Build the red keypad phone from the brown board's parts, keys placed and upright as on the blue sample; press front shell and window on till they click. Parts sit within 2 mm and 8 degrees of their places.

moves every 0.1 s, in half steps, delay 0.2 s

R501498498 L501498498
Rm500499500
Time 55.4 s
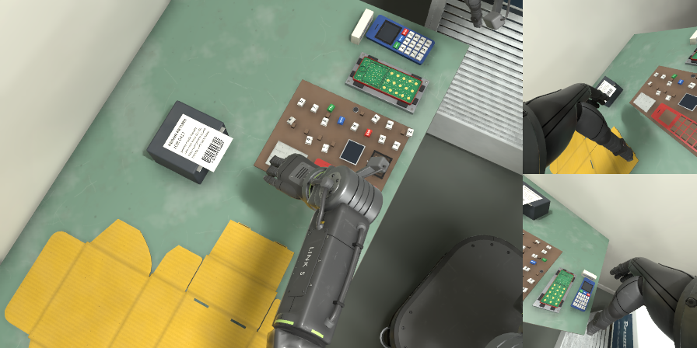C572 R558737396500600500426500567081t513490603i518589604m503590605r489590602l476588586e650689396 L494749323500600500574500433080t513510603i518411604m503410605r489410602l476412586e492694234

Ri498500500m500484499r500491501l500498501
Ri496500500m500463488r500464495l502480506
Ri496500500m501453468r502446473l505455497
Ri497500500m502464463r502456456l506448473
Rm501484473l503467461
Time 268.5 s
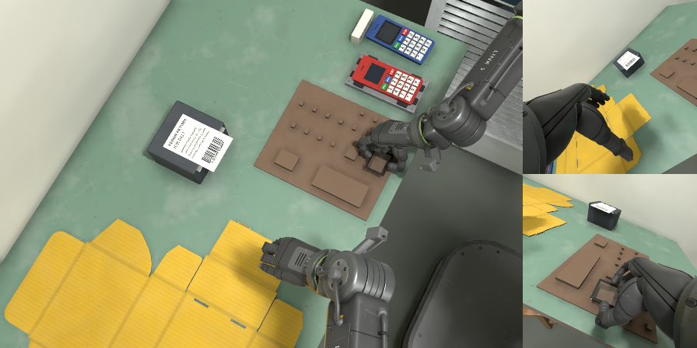C572 R529795347481593468414500551022t514515591i514562592m506537558r492533552l482533547e610732400 L493749291500600500588500453080t513510603i518411604m503410605r489410602l476412586e512693204

R501476529
R501474549497500501500
R501476572
R502478585
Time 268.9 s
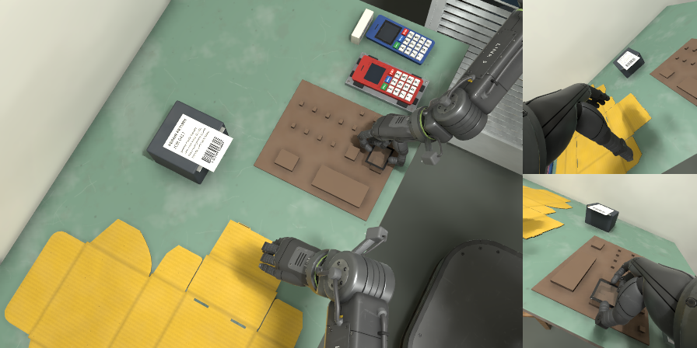C572 R529793349481593468414500551022t514515591i514562592m506537558r492533552l482533547e611729401 L493749291500600500588500453080t513510603i518411604m503410605r489410602l476412586e512694204

R503482592
R502486594
R503490597500502500500m500500499r500501499
R503494597498502499500e529474505
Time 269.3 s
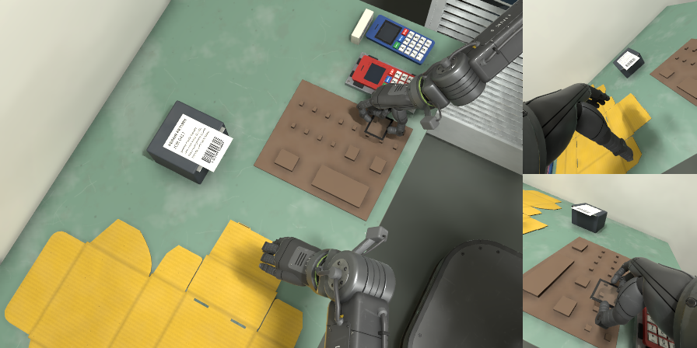C572 R529789365481592467414501551022t514515591i514562592m506537558r492533552l482533547e620725403 L493749291500600500588500453080t513510603i518411604m503410605r489410602l476412586e512694204

R501500596
R501506591
R501512580
R503516563
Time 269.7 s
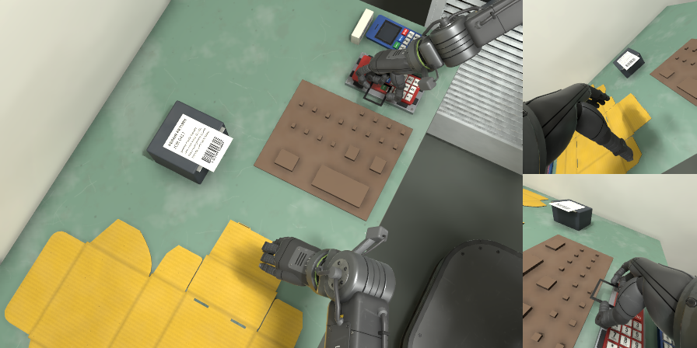C572 R530788380481592466414502551022t514515591i514562592m506537557r492534551l482533546e625720404 L493749291500600500588500453080t513510603i518411604m503410605r489410602l476412586e512693204

R502518543
R501520525
R502520510
R503518504
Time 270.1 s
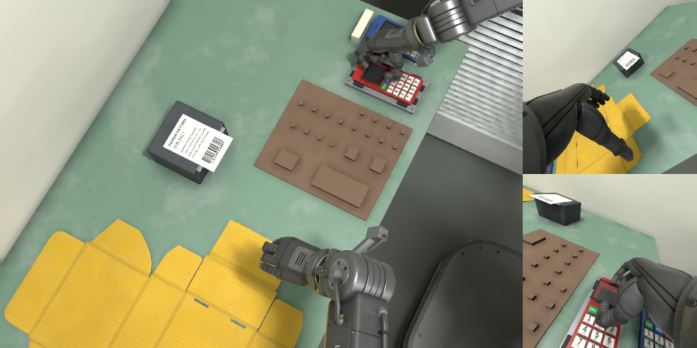C572 R530791393481592466414502551022t514515591i514562592m506537557r492534551l482533546e627720404 L493749291500600500588500453080t513510603i518411604m503410605r489410602l476412586e512693204

R503512499
hold
hold
hold
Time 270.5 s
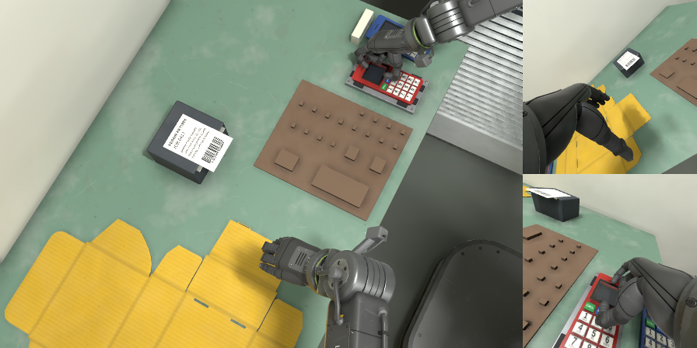C572 R530794394481592466414502551022t514515591i514562592m506537557r492534551l482533546e626721404 L493749291500600500588500453080t513510603i518411604m503410605r489410602l476412586e512693204

hold
R501502498497498501500
R500504500496496500500
R500504500
R500502500
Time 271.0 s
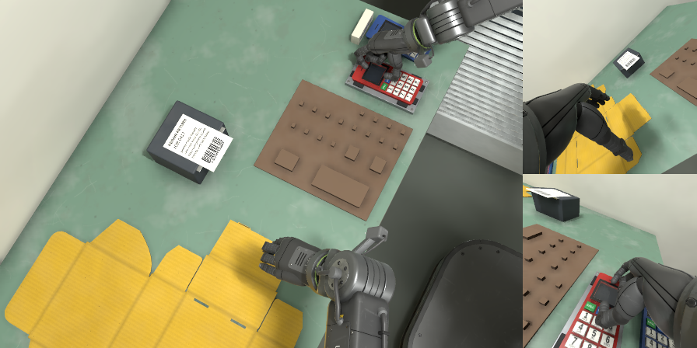C572 R530795394481592465414502551022t514515591i514562592m506537557r492534551l482533546e626721404 L493749291500600500588500453080t513510603i518411604m503410605r489410602l476412586e512693204

Rt500501500i500499500
Rt500499500i500501500
Rt500498500i500502500
Rt500497500i500503500
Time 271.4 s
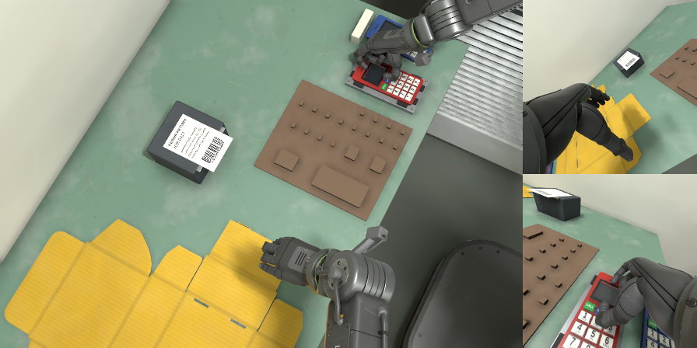C572 R530795394482591464413503550022t514515591i514562592m506537557r492534551l482533546e625721404 L493749291500600500588500453080t513510603i518411604m503410605r489410602l476412586e512693204

Rt500499500m500500502r500500502l500500501
Rm500500503
R501492498m500500504l500499502
R502486496r500500502l500499502
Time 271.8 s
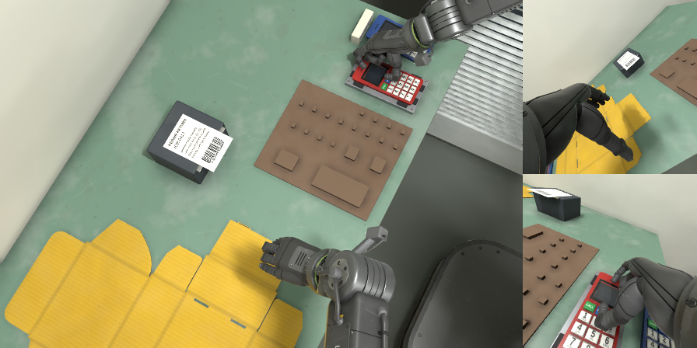C572 R530795394482591464413503550026t514513591i514565592m506536558r492534552l482533547e625721404 L493749291500600500588500453080t513510603i518411604m503410605r489410602l476412586e512693204

R507486495505498494500l500500501
R513490491510496485500r500500502l500500501
R516492490513496477500m499500501
R516494490514496476500l501500501e482476500
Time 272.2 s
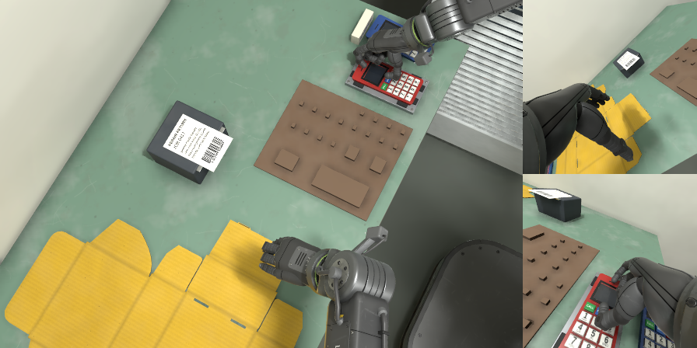C572 R530794394484592465413504550026t514513591i514565592m506536562r492534554l482532549e625720404 L493749291500600500588500453080t513510603i518411604m503410605r489410602l476412586e512693204

R517496488514496476500
R516496490516494476500
R517494488516494476500
R516494490513494477500
